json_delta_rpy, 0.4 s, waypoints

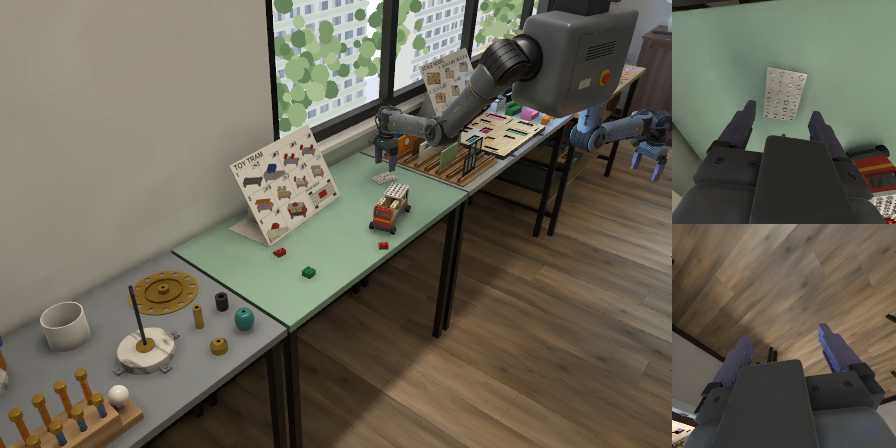R -56 -603 77, 0 0 -100, -97 26 0, 94. L 586 186 69, 0 0 -100, -100 1 0, 77. Base. Camera -943 1493 1080, 69 -48 -54, -57 -82 0

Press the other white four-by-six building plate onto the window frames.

{"right": {"position": {"x": 0.0, "y": 0.1, "z": -0.1}}, "left": {"position": {"x": 2.3, "y": 11.2, "z": -41.3}, "rotation": {"roll": 0.0, "pitch": 0.0, "yaw": 0.1}, "grip": 0.69}, "base": {"forward": 0.0, "left": -0.1, "turn_left": 0.0}}
